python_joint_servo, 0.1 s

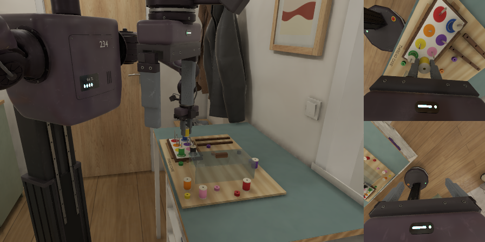R joints -31 147 50 99 -84 46 141, 465 -212 451, 0 0 -100, 0 -100 0, 110. L joints 88 117 -111 127 -70 -13 73, 220 449 123, 0 0 -100, 42 91 0, 27. Torso joints 834. Base. Camera 623 -545 559, -37 87 -34, 92 40 1
right.servo_j([-0.538, 2.558, 0.880, 1.730, -1.460, 0.796, 2.461])
right.gripper.move(0.110)
left.servo_j([1.528, 2.034, -1.930, 2.211, -1.230, -0.219, 1.273])
left.gripper.move(0.027)
torso.move(0.834)
base.move(0.000, 0.000, 0.000)

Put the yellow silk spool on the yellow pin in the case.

right.servo_j([-0.541, 2.561, 0.880, 1.727, -1.458, 0.794, 2.461])
left.servo_j([1.502, 2.129, -1.944, 2.257, -1.205, -0.238, 1.214])
left.gripper.move(0.000)
